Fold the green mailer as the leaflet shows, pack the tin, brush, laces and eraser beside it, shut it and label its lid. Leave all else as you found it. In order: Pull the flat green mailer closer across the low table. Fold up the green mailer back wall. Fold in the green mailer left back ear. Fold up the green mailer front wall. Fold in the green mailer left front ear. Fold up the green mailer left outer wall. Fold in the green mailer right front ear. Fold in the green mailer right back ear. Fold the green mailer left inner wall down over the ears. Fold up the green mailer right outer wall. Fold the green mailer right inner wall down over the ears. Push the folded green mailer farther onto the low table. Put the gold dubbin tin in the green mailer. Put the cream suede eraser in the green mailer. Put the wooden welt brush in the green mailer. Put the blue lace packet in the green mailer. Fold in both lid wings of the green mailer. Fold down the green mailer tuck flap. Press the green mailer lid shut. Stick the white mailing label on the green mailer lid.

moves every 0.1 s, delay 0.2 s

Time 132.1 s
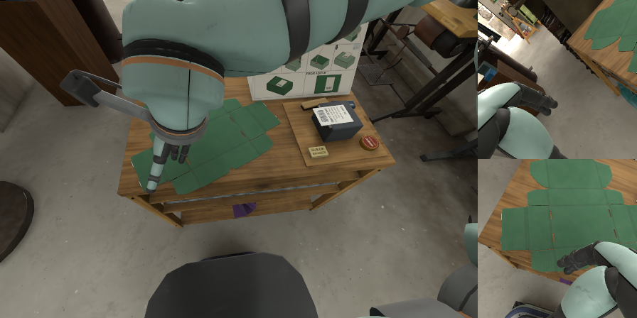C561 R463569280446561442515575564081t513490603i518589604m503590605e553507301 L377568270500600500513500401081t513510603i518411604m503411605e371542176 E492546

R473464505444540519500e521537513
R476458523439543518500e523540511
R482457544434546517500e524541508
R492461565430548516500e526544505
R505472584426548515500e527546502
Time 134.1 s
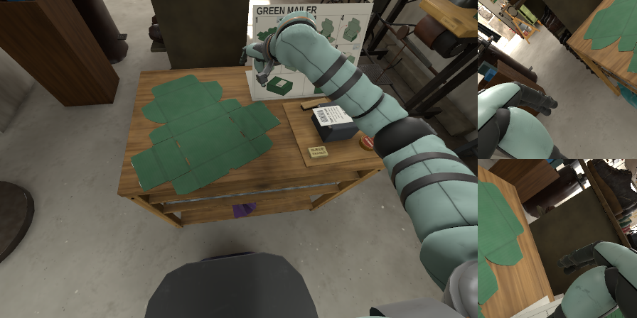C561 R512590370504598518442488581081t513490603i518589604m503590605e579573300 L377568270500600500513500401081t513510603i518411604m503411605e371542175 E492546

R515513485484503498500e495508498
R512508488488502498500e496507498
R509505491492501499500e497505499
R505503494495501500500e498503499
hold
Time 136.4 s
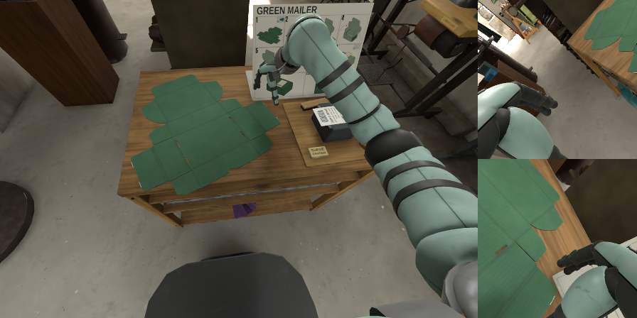C561 R520598361507599488448514584081t513490603i518589604m503590605e578577298 L377569270500600500513500401081t513510603i518411604m503411605e369567188 E492546

R499506504 L525520522498494499500
R499506505 L528523526499493499500
R499507505 L529524527499493499500
R498508505 L531524528499494499500e490478534
R498510506 L531525528499494499500e491472539
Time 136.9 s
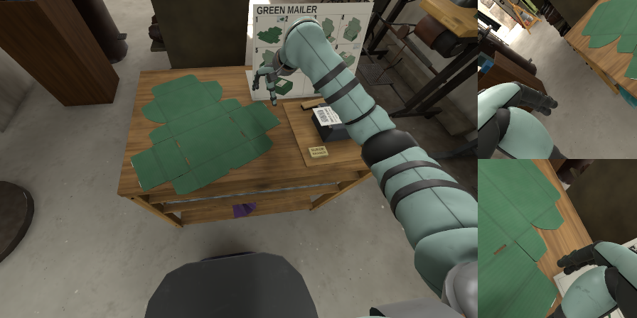C561 R519602364507599488448514584081t513490603i518589604m503590605e576578298 L390580282502600496524496403081t513510603i518411604m503411605e364562198 E492546

R497511507 L531525528499494499500e494468546
R497512508 L530525527498493499500e498482553
R497512509 L528525527499492499500e503512554
R497512508 L528525528499493498500e511537554
R497511507 L530524529499494498500
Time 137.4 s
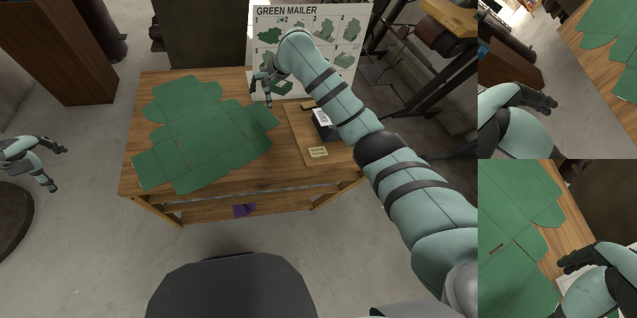C561 R517608368507599488448514584081t513490603i518589604m503590605e571580299 L405594296503600493535492407081t513510603i518411604m503410605e362553224 E492546

R498509506 L532524528499494499500
R498508505 L532525527499494499500
R499507504 L530525527498494499500
R499506503 L528523526498493499500
R499504503 L524520522499494499500
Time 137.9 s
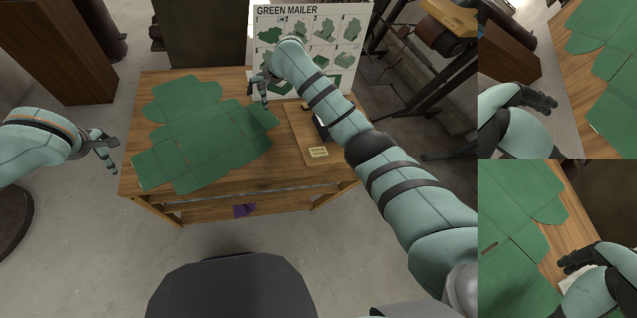C561 R516615372507599488448514584081t513490603i518589604m503590605e567580299 L423610313506599489547487413081t513510603i518411604m503410605e374573249 E492546

R499503502 L518515516500496499500
L510507508500498500500
hold
hold
hold
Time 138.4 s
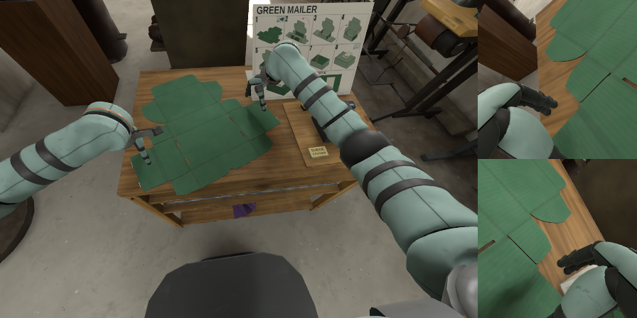C561 R515617373507599488448514584081t513490603i518589604m503590605e566580299 L431617321507599488552486416081t513510603i518411604m503411605e383579258 E492546

hold
hold
L500497498
hold
hold
hold
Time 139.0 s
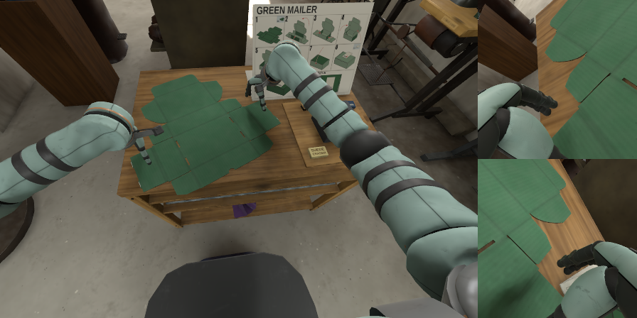C561 R515617373507599488448514584081t513490603i518589604m503590605e566581299 L430617320507599488552486416081t513510603i518411604m503411605e382579258 E492546

R500507502 L499507502
R499516505 L498517505
R498520504 L498521505
R499520503 L499520504
R500518501 L500518501
R501514499 L500513499
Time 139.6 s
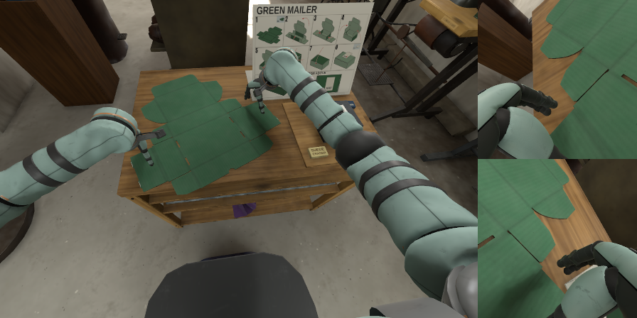C561 R514624375507599488448514584081t513490603i518589604m503590605e562582299 L430624323507599488552486416081t513510603i518411604m503410605e384583256 E492546

R501507496 L502507497
R503501493 L503501495
R505501488500502499500 L502500494500502499500
R505501484499503499500 L499500494500504499500
R506500480499504500500m500497501 L498500494500505500500m500504501
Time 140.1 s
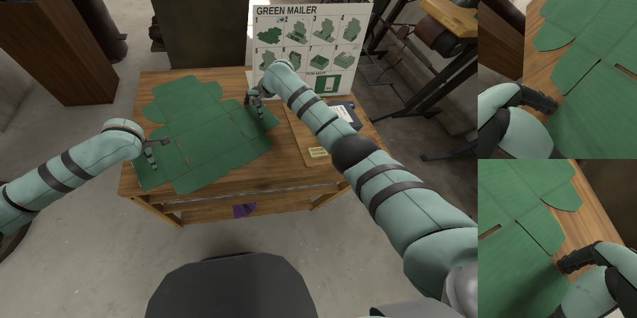C561 R515629374507599489449513585081t513490603i518589604m503592604e564585297 L430629322507599489551487415081t513510603i518411604m504408604e384585255 E492546

R507500476499506500500m500495501 L497500493499505500500
R507500474499506500500m501495501 L497499493499506500500m499505501
R507500472498506500500m501495501 L496499492499506499500
R507500470498507499500 L496499492499507499500m499505502
R507500468499508499500m500496501 L496500492499507500500
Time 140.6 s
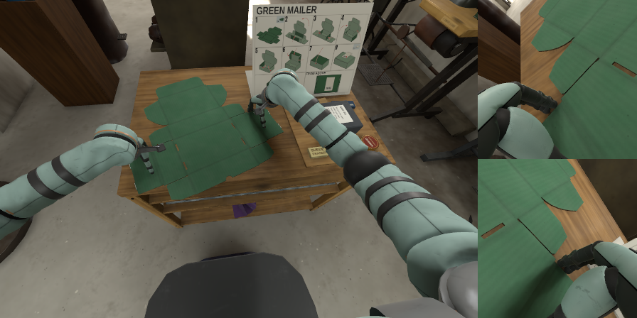C561 R518629363505599489456512589081t513490603i518590604m504591605e574592290 L428629319505599488543487411081t513510603i518411604m504409605e381584251 E492546

R507500467499508500500 L497500492499507500500
R507500466498508500500m500496501 L497500491499508499500m499504501
R506500467498508499500 L497500491499508499500
R506500467498507499500 L498500492499507500500m499505501
R506501468499507500500m500497501 L498500492499507500500m500505501
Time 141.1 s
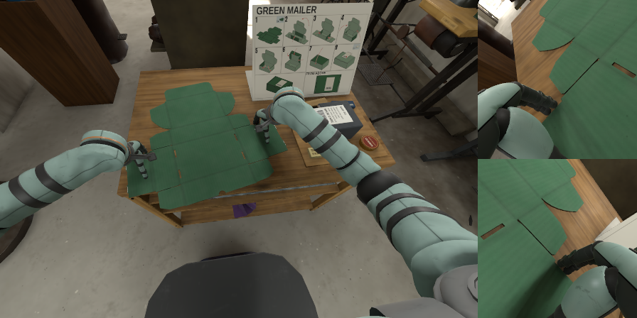C561 R521629345504599488471513595081t513489603i518589604m504589605e582598281 L426629315504599488529487405081t513510603i518411604m503410605e377581246 E492546

R505501470499507500500 L499500492499507500500
R504500471498506500500 L499500493499506500500
R504500474498506499500 L499500494499505499500
R503501477498505499500m499497501 L500500494499505499500
R502501481499504500500 L500500495499504500500
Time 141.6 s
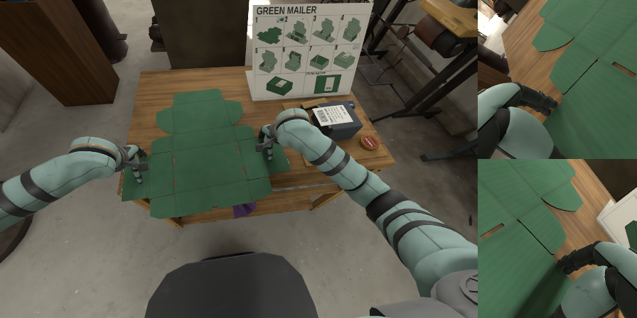C561 R524629330502599488483513598081t513489603i518589604m504590605e586603272 L425629312502599487517487402081t513510603i518411604m503410605e374579243 E492546

R502501488 L501500496m500504500
R501501495498501500500
hold
Rm500495501 Lm501503501
R500499498 L500498500
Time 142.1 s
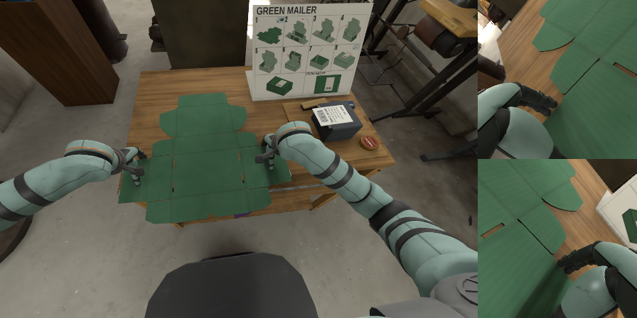C561 R524629325502599487486513598081t513489603i518589604m503591605e587605270 L425629311502599487514487402081t513510603i518411604m503412605e373579242 E492546

R496491499499500499500 L497491502m501502501
R491483499500498499500t500501500i500499500m501497501 L494483504499501499500t500498501i500502501m500502500
R485483491504493496500t500505502i500496501 L493481510501501495500t500495502i500504501
R481489481507489493500t500512503i500492503m500497500 L493485515502501490500t500487503i500508502m500503500
R481494476508487492500t500501500i500500501m500500499 L494491516503501488500t500497501i500502501m500501500
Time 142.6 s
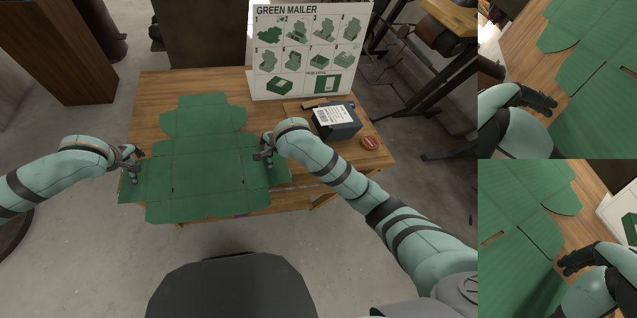C561 R521625324504599488484512598081t513490603i518588604m503587606e584604272 L423625313503599487513486402081t513510604i518412605m504414606e372575242 E492546

R482497476508486492500t500498500i500501500m500500499 L496496515504501488500t500494501i500505501m500503500
R482499476509486493500 L498499515504501488500t500502499i500501500m500501500
R482499475509486493500t500499500i500499500m500499500 L498500515503501487500t500497501i500502501m500501500
R483499475508486492500 L497500515503501487500t500487501i500507501m500505500
R483499476508486492500t500502500m500498500 L497500515504501488500t500499499i500502499m500504500
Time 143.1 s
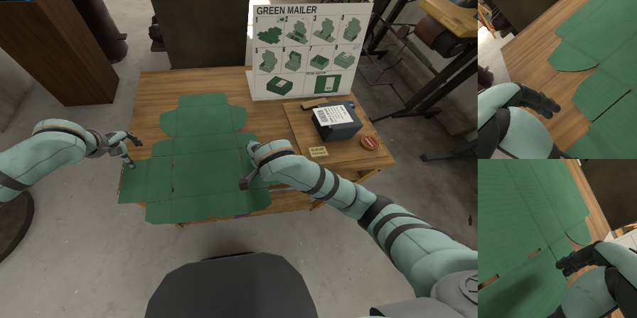C561 R511623313519598508461500592081t513493604i518586605m504586605e580607272 L422622322525596492508489401071t513502605i518419606m504417606e371576240 E492546

R482500476508487492500t500504501i500499500m500499500e489501504 L498500515504501488500i500499499m500504500
R483500475508487492500t500510502i500495501m500497500e488500505 L498500515504501488500t500505498i500498498m500504499
R483499475508486493500t500502500i500499500m500499500 L498500515504500488500t500499499i500502499m500504499
R483499475508486493500t500508501i500495501m500497500 L498500515504500488500t500496500i500503500m500505500
R484500476509486492500t500496499i500500499m500498500 L497500516504501487500t500495500i500505500m500505500
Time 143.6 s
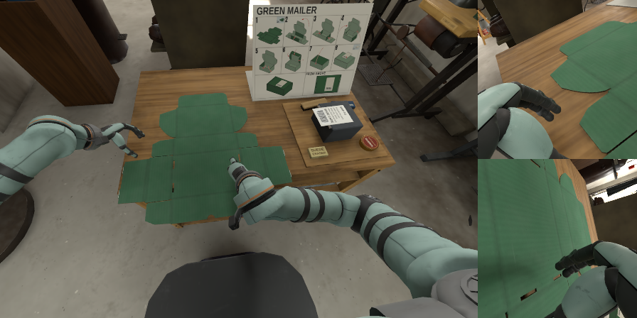C561 R502623300529591529438495578071t513499606i518582606m504583605e573608273 L421623331547588496504494400065t513499605i518421605m504423605e374580241 E492546

R484500476509486492500t500501500i500498500m500498500 L498500516504501487500t500496500m500501500
R483500475508486492500t500511500i500493501m500495500 L499500515504501488500t500486500i500510500m500504500
R484501476508487493500t500500499i500499500m500498500e482500505 L499500515503501488500t500496500i500503500m500505500
R487507480507489494500t500502500i500497500m500498500e487497508 L498500515503501488500t500496500i500505500
R491515486504492495500t500493499i500504499m500501500e492496508 L498501515503500488500t500498500i500505500m500505500
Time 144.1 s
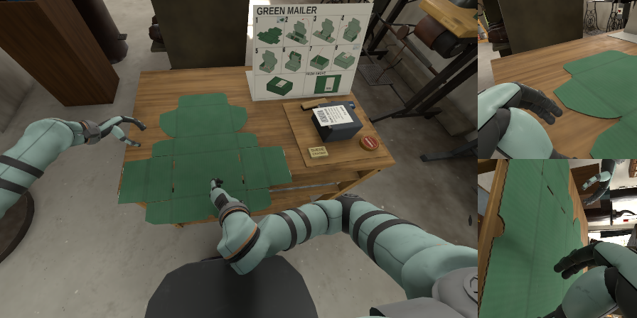C561 R492623288531579552419494558060t513505606i518577606m504579605e564609274 L420624340567574501501500400047t513489605i518430605m504429605e380587245 E492546

R496518492502496498500i500503499e498495507 L499503516503500487500t500499500i500502500m499500500
R499518497 L501505516503501486500t500488498i500507499m500504499
R501516499 L503509513502501485500t500499500i500502500m500501500
R502514500 L506511510501500486500t501489498i500508499m500505500
R501508500 L512507506501500489500t500504501i500498501m500501501
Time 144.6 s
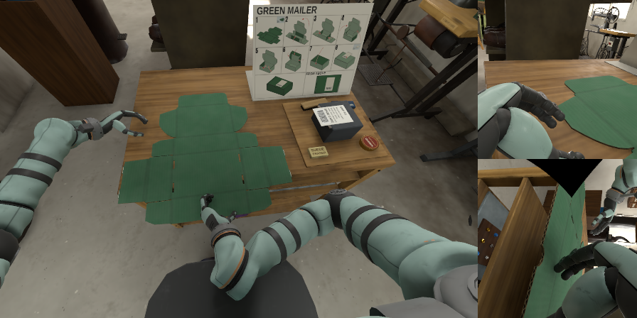C561 R488632283530574560413495549067t513500605i517579605m504579605e562608276 L420625349584554502500505400034t513482604i518437605m503434605e392594254 E492546

Ri501499500 L518502503500500492500
L525499502500500493500i500496500
R501499499 L530499503500500493500
Ri501499501 L532499503500500495500
L531499503500500497500
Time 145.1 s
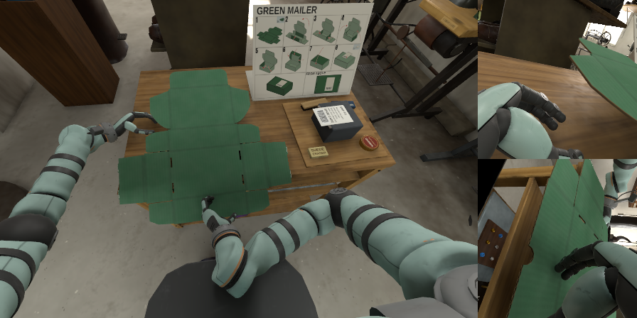C561 R488635283530574560413495549068t513499605i517580605m504580605e563608276 L429628353593537502500505400037t513485605i518436605m503436605e401598259 E492546

Ri501498501 L527499503500500498500
R501497500 L522498502
R500487501i501498500 L513497500
R499478504500499499500t500498500i501501500m500502500
R496476512503494499500i500503500e498485520
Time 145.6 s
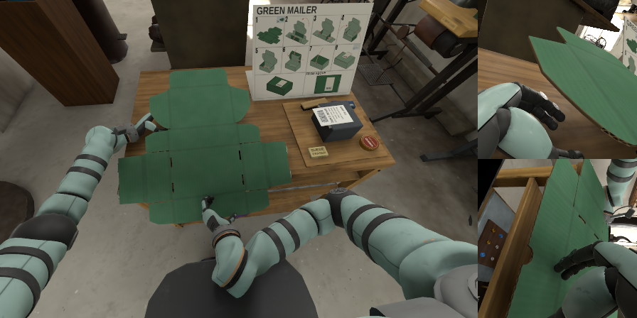C561 R488634283530574560413495549068t513499605i518579606m504580605e562608276 L443628354595533502500505400037t513485605i518435605m503436605e405601259 E492546

R492480521506489499500t500497500i500504500m500503500e499469537
R489488526507485498500t500497500i499504500m500503500
R488494528507483498500t500497500i499503500m500504500
R488497530507483498500t500496499i499503499m500504500
R488498529507483498500i500503499m500504500e501452530
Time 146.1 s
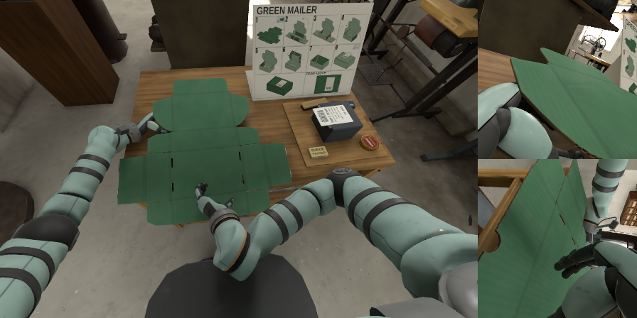C561 R484625293520568571405494532076t513495605i518584606m504583605e562592293 L443628354595532502501505400037t513485605i518435605m503436605e405601259 E492546

R488501529507484498500t500496499i500504499m500504500e499455525
R489504528506485499500i500504499m500502500e499463518
R493510520504490499500i500503499m500502500e499481509
R497515511502495500500e498496502
R499517506 L501498499
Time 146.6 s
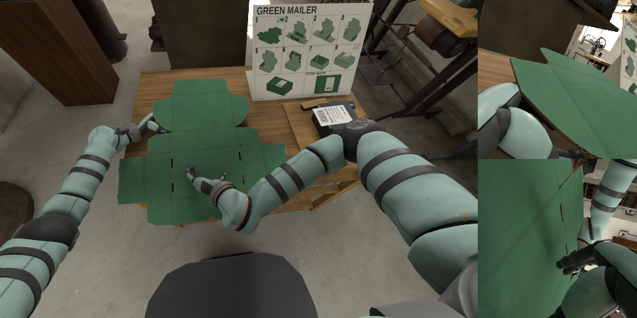C561 R477626310500558582400495503081t512490603i518588605m503588605e562573303 L443628354595532502500505400037t513485605i518435605m503436605e405601259 E492546

R500516504i501501500
R501511502t502500500
Rt505500501i503501500
Rt508501501i506501500 L500498500500500500500t502501500
Rt509501501i507501500 Lt503501500
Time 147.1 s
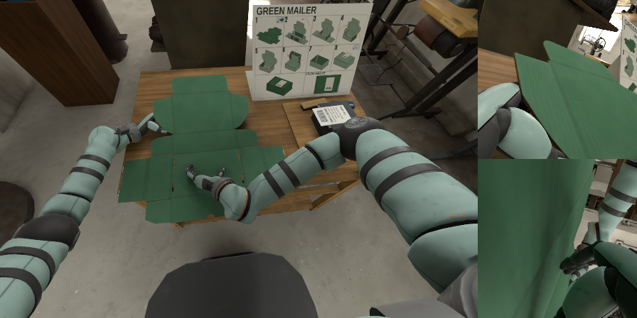C561 R476632313497556583400495500081t507489602i513589604m503589605e561575303 L443628355595532502500505400037t511485605i518435605m503436605e406601260 E492546

Rt511501501 L501497499t503503500i500499501m500498500
Rt512501501i508501500 L504493496500502500500t503504500i500498501
Ri509501500 L508488492499505501500i500498500m500498500
L510488491499505501500t504507500i500497500m500496500
Rt512502502i509502500 L509490492499505501500t504505500i500499500m500499500
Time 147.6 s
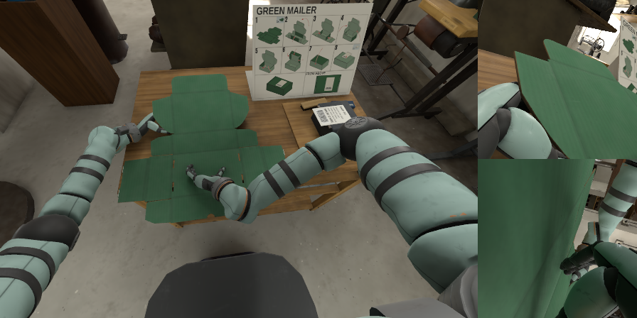C561 R476632313497556583400495500081t507489602i514588604m503589605e561575303 L444627353595532500498506400039t511486605i518434606m503434605e404601259 E492546

Rt514503502 L508492493499504501500t505510500i500495500m500495500
Rt515503502 L507493494499504501500t505507500i500498500m500498500
Rt516503502i509502500 L508494494499504501500t506512499i500494500m500494500
Rt516503502i510502500 L509495494499504501500t505510499i500499500m500499500
Rt516503502 L510496494499503501500t504516499i500494500m500494500
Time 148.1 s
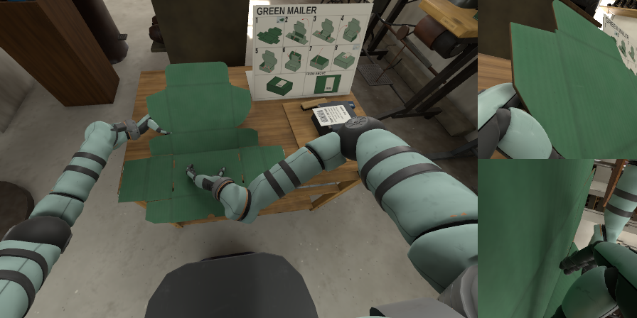C561 R476632313497556583400495499081t509489602i514589604m503589605e561574304 L447623350594533491489504401047t512490604i518430606m503430605e402600259 E492546

Rt516504502i511502500 L507496494498503501500t502512499i500497500m500497500
Rt517503502 L505496494498503501500t502514498i500493499m500493499
Ri511501500 L504496494499503501500
Ri512501500 L503495492499502500500t501512498i500494500m500494500
Rt518504502 L504495488498502500500t501510498i500497500m500497500
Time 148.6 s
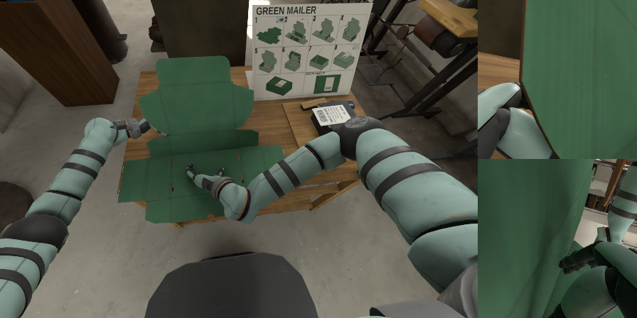C561 R475631313497556583400495500081t510489603i516589604m503589605e561575304 L450621347593534484482502402068t515503604i518422605m503422605e401599259 E492546

Rt519504501 L504494481t501511497i500496500m500496500
L504494474500501501500t501510497m500497500
Rt519504501i512501500 L505498470t501510497
R501509500498500499500t519504501 L505504469500500501500
Rt520504501 L504510473t501507498
